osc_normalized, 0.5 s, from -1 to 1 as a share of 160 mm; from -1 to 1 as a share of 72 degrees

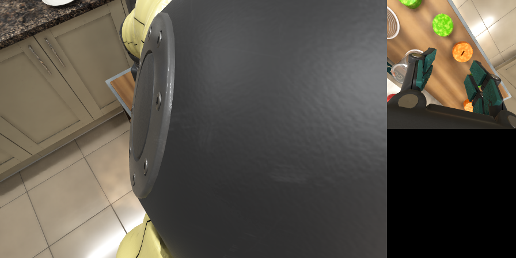R 691 74 993, 0 -1 -100, -11 99 -1, 65. Camera 360 -203 1566, 44 23 -87, 41 -91 -3

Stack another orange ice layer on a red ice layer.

[-0.099, 0.131, -0.293, -0.002, 0.001, -0.128, -0.16]
